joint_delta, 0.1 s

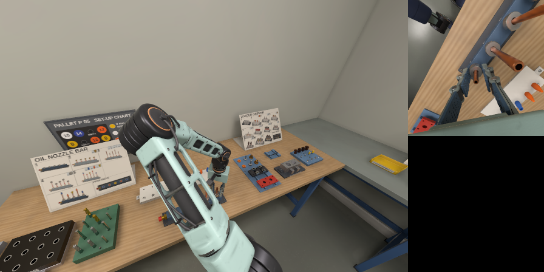R joints -31 49 -62 126 65 48 146, 394 -130 78, 1 0 -100, 65 76 0, 30. Torso joints 404. Base. Camera 3 102 740, 77 -31 -55, -37 -93 0

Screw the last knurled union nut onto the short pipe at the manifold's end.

R500502499497495506504512 B500500500
